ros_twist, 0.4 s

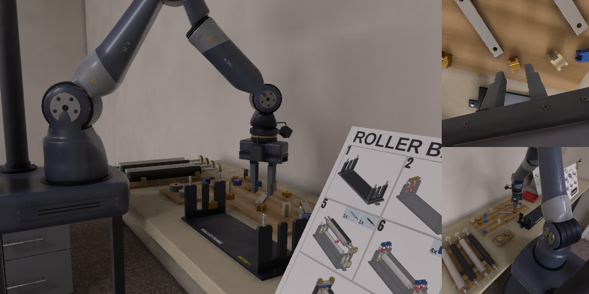R 463 -196 67, -1 0 -100, 50 -87 -1, 31. Base. Camera -94 -979 337, 48 86 -17, 87 -49 0

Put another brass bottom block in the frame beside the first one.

twist: {linear: {x: -0.003, y: 0.003, z: -0.054}, angular: {x: 0.00, y: 0.00, z: 0.00}}
gripper: {position: 0.031}
cmd_vel: {linear: {x: 0.000, y: 0.000}, angular: {z: 0.000}}
